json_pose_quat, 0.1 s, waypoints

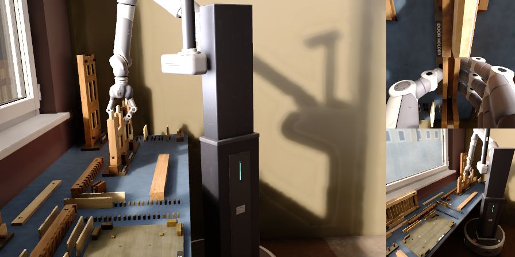R 434 250 196, 4 4 -100, 54 84 6, 25, tips 0 -25 175, 30 23 178, 0 23 178, -30 23 178. Base. Camera -1325 980 529, 82 -53 -21, -55 -83 -4
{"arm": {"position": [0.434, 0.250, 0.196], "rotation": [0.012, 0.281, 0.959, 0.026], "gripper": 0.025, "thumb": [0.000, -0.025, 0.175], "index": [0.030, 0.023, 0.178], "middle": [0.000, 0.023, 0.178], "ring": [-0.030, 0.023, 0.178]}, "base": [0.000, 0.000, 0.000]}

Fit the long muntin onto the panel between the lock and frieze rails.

{"arm": {"position": [0.433, 0.251, 0.176], "rotation": [0.016, 0.281, 0.959, 0.025], "gripper": 0.010, "thumb": [0.000, -0.010, 0.169], "index": [0.030, 0.015, 0.176], "middle": [0.000, 0.014, 0.175], "ring": [-0.030, 0.015, 0.175]}}
